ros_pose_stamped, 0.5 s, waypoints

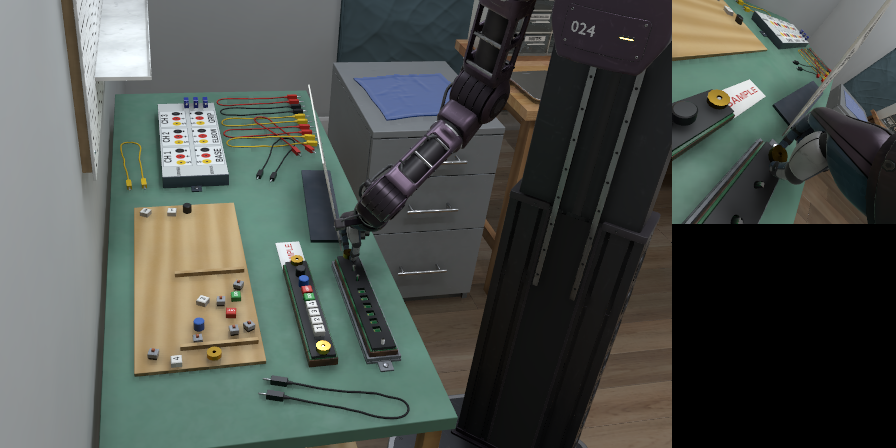R 148 -362 44, 0 0 -100, -61 -79 0, 10, tips 11 23 104, 13 53 105, 6 37 54, -8 34 49, -18 33 44. Base. Camera 1223 226 896, -73 -42 -54, -54 84 7
pose: {position: {x: 0.1484, y: -0.3620, z: 0.0445}, orientation: {x: -0.947, y: 0.321, z: -0.002, w: 0.001}}
gripper: {position: 0.0096}
thumb: {thumb_x: 0.0113, thumb_y: 0.0226, thumb_z: 0.1040}
index: {index_x: 0.0128, index_y: 0.0529, index_z: 0.1049}
middle: {middle_x: 0.0055, middle_y: 0.0366, middle_z: 0.0539}
ring: {ring_x: -0.0078, ring_y: 0.0337, ring_z: 0.0494}
little: {little_x: -0.0177, little_y: 0.0330, little_z: 0.0443}
base: {forward: 0.0000, left: 0.0000, turn_left: 0.000}

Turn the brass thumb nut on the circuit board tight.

pose: {position: {x: 0.1494, y: -0.3608, z: 0.0448}, orientation: {x: -0.926, y: 0.379, z: -0.002, w: 0.002}}
gripper: {position: 0.0000}
thumb: {thumb_x: 0.0143, thumb_y: 0.0363, thumb_z: 0.1001}
index: {index_x: 0.0151, index_y: 0.0388, index_z: 0.1000}
middle: {middle_x: 0.0055, middle_y: 0.0376, middle_z: 0.0532}
ring: {ring_x: -0.0088, ring_y: 0.0347, ring_z: 0.0477}
little: {little_x: -0.0176, little_y: 0.0340, little_z: 0.0436}
base: {forward: 0.0001, left: 0.0001, turn_left: 0.000}
